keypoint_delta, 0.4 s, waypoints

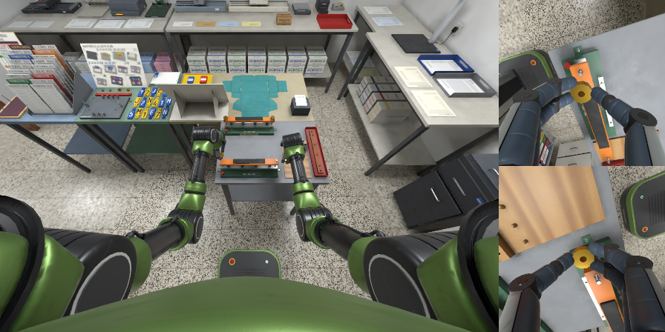R 201 835 532, 0 100 -2, -27 -2 -96, 17, tips 0 -18 145, 12 17 147, -12 16 146. L -150 780 526, 0 100 0, 37 0 93, 18, tips 0 20 145, 12 -15 147, -12 -17 146. Base. Camera 961, 0 87 50, 100 0 0

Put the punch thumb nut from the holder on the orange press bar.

R449478497492499482506499510t500510497i500490497m500492498 L496532499495499486505499515t500490497i500509497m500509497 B500500500
